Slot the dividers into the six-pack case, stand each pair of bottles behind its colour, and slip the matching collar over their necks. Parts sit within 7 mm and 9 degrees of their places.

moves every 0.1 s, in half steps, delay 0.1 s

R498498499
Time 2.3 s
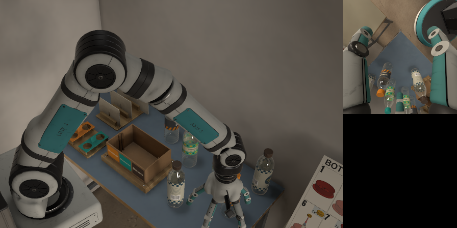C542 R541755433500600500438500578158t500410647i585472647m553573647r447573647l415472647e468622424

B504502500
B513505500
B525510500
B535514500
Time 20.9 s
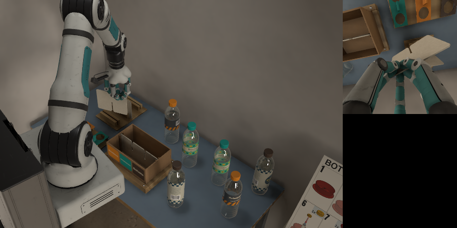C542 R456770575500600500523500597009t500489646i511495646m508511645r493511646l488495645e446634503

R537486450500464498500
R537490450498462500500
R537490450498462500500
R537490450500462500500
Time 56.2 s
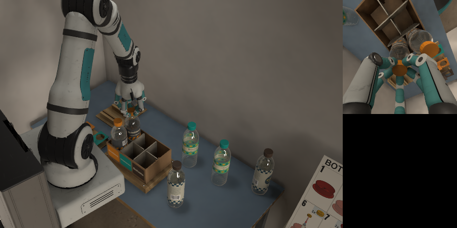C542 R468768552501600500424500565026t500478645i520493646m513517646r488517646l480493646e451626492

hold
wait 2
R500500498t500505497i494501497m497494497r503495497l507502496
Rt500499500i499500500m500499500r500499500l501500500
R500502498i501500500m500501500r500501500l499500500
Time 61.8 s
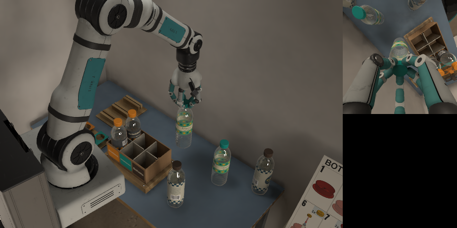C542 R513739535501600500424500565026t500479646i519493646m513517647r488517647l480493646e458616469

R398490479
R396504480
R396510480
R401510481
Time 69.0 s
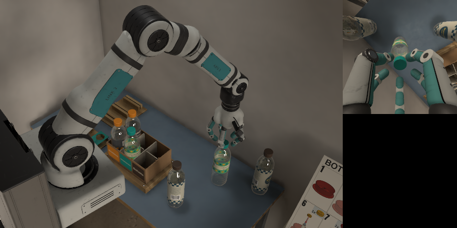C542 R553767515499600500424500565047t500468647i531490646m519526647r482525647l469490647e490635475

R500520498t500511500i490503500m494491500r507491500l510503500
R500512498t500511500i489503500m493491500r504495499l511504500
Rt500505500i495501500m497495500r504495499l505502500
Rt500499500i495502500m497496500r501499500l505502500
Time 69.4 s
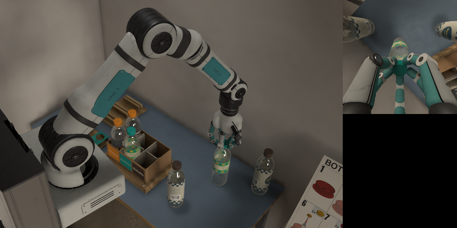C542 R554770515500600500424500565028t500479647i521493647m513518648r487519647l479493648e491636476

Rt500504498i495502497m496495497r504493497l506502497
Rt500509495i490504494m493490493r507489493l512503493
Rt500513494i485505491m490487491r510485491l516505490
Ri486505492
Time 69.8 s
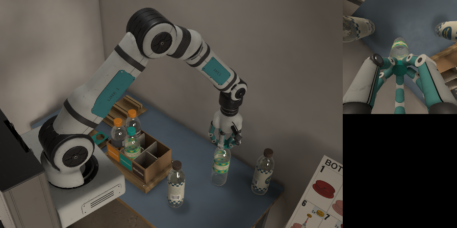C542 R553770515500600500424500565026t500479646i520493646m512516646r488517646l480493647e491636476

Rm491488492r509487492l515505492
R498496499
R498486499t500511495i487504493
R500472498
R498450499
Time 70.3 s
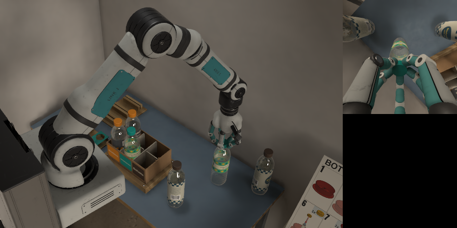C542 R553768515500600500424500565025t500479646i520493646m512516646r488517647l480493646e490635475

R490434500
R473418507
R454414513
R433422522
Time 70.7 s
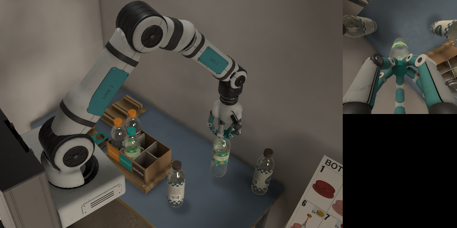C542 R550753516500600500424500565025t500479647i520493646m512516646r488517646l480493646e480626471

R416440528
R407456531
R401470532
R399478533
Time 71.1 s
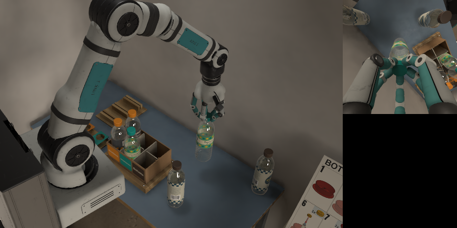C542 R531741522500600500424500565025t500479647i520493646m512516646r488517646l480493646e467619469

R399482533
R399482535
R399482535
R399484533
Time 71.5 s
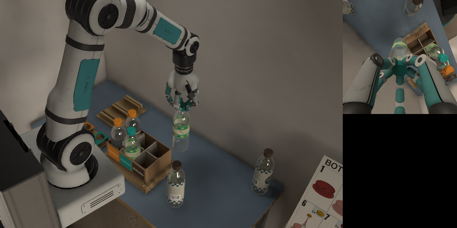C542 R510738531500600500424501565025t500479647i520493646m512516646r488517646l480493646e456615467

R399488533
R403494532
R412502527
R435514520
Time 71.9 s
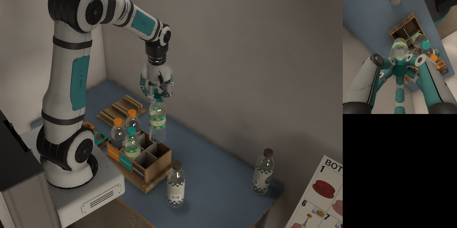C542 R488736538500600499424501565025t500479647i520493646m512516646r488517646l480493646e449613466

R462520511t500511494i487505493m490489492r508486492
R484514504
hold
hold
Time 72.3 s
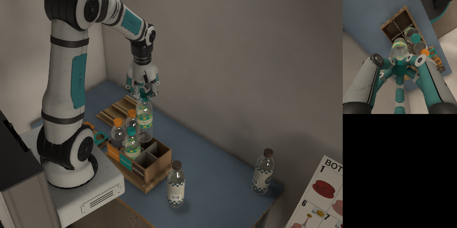C542 R481739541500600499424500565025t500479646i520494646m512517646r487517647l480493646e448614468

hold
R499510496502500500500
R499522496
R499526496
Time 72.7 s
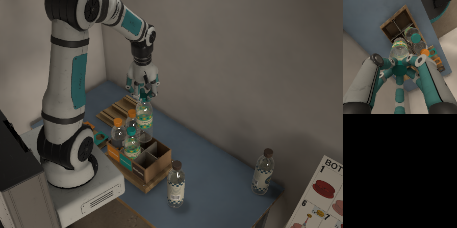C542 R481741541500600500424500565025t500479646i520494646m512517646r487517647l480493646e449614469

R501524498
R501528498
R499532496
R499540496
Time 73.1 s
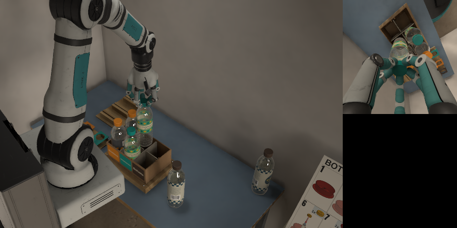C542 R481747541500600500424500565025t500479646i520494646m512517646r487517647l480493646e451616473

R499550496
R500556498
R500556498
R500552498
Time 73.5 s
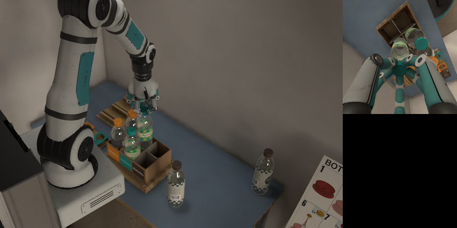C542 R481759541500600500424500565025t500479646i520494646m512517646r487517647l480493646e454620480

R499548496
R499536496
R501522496
R501508498
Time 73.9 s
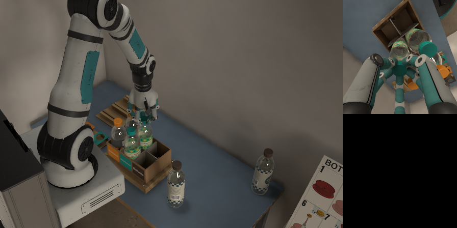C542 R481768541500600500424500565025t500479646i520494646m512517646r487517647l480493646e457623486

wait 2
R500500498t500508496i490503495m493491494r507490494l511504494
R500502498t500503498i497501498m498497498r503497498l504502498
Rt500499500i501500500m500501500r499500500l499500500
hold
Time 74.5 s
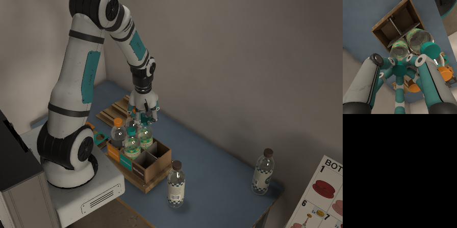C542 R481769541500600500424500565028t500478646i521493646m513518647r486518647l478493647e457624486

Rt500499500i501500500m500501500r499500500
Rt500499500m501501500r500501500l499500500
Rt500497500i503499500m502502500r498502500l497499500
Rt500492500i507497500m505506500r496506500l493497500
R499494496t500490500i511496500m506508500r494508499l491497500
R499486496i508497500r496507500
